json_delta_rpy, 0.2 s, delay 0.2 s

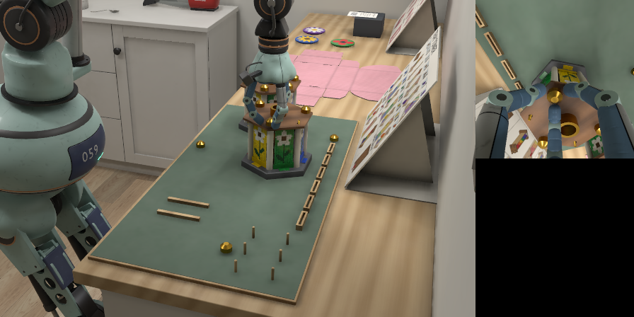R 485 59 147, 0 0 -100, -65 76 1, 28, tips 0 -22 147, 19 11 147, -19 11 146. Base. Camera 767 -1017 634, -28 84 -46, 95 32 0

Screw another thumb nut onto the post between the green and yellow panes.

{"arm": {"rotation": {"roll": 0.0, "pitch": 0.1, "yaw": 13.5}, "grip": 0.03, "thumb": {"thumb_x": 0.0, "thumb_y": -0.5, "thumb_z": 0.1}, "index": {"index_x": -3.4, "index_y": -2.3, "index_z": 0.1}, "middle": {"middle_x": 2.4, "middle_y": -1.3, "middle_z": 0.1}}}
